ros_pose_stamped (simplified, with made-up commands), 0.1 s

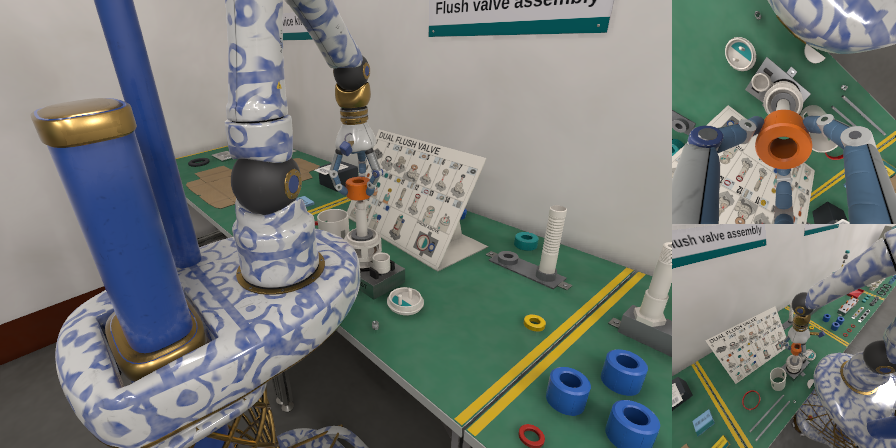R 337 108 242, -1 -2 -100, -14 99 -2, 50, tips 0 -33 146, 28 16 146, -29 17 146. Base. Camera -211 -572 593, 51 73 -45, 79 -60 -8
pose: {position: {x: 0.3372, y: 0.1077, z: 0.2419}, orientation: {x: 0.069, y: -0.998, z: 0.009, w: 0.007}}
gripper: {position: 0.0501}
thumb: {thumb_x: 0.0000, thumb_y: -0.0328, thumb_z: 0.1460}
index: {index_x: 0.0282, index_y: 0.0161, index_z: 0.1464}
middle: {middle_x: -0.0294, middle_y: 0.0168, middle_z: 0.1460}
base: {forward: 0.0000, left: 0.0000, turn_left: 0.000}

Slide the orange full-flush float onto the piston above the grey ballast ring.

pose: {position: {x: 0.3380, y: 0.1066, z: 0.2367}, orientation: {x: 0.069, y: -0.998, z: 0.008, w: 0.007}}
gripper: {position: 0.0352}
thumb: {thumb_x: 0.0000, thumb_y: -0.0169, thumb_z: 0.1404}
index: {index_x: 0.0078, index_y: 0.0035, index_z: 0.1382}
middle: {middle_x: -0.0094, middle_y: 0.0053, middle_z: 0.1376}
